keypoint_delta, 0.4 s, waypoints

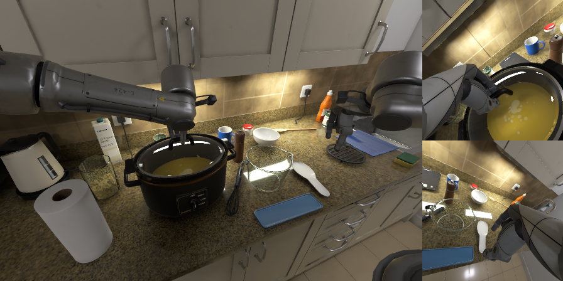R 364 286 461, 0 100 0, 20 0 98, 31, tips 13 18 134, 16 84 135, 6 47 80, -11 43 71. L -100 321 525, -1 100 -1, 35 -1 -94, 7, tips 17 -39 134, 25 -63 135, 6 -63 135, -11 -64 131. Base. Camera 1498, 0 53 85, 100 0 0

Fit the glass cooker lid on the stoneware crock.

R500500500500499500500499500t500501499m500500500r500500500 L501503500497500507502500493t499484495i499508497m499507497r500501499 B500500500
